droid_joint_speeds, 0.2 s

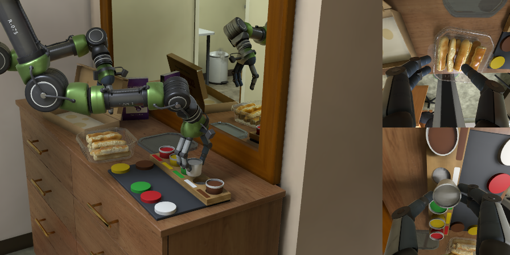R joints 34 13 81 26 -62 138, 539 -478 986, 0 0 -100, -100 -5 0, 42, tips 0 -30 145, 12 29 147, -12 29 146. L joints -22 14 90 41 -93 107, 504 -32 1052, 0 -4 -100, -19 -98 4, 58, tips 0 38 146, 12 -37 146, -12 -37 147. Torso joints 840. Base. Camera -336 -1530 1588, 60 73 -34, 78 -63 2

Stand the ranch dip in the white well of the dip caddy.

[0.09, 0.24, -0.43, 0.30, -0.11, -0.65, 0.78, 0.000, 0.000, 0.000, 0.000, 0.000, 0.000, 0.000, 0.000, 0.000, 0.00, -0.01, 0.01, 0.00, 0.00, 0.00, 0.54, 0.000, 0.000, 0.000, 0.000, 0.000, 0.000, 0.000, 0.000, 0.000, 0.000, 0.000, 0.000, 0.00]
